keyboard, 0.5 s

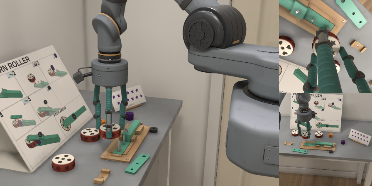R -81 430 974, -1 100 0, 87 1 -49, 62. Camera 519, 0 32 95, 100 -1 0

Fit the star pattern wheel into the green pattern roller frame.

> d21 f9 s1 e6 x5
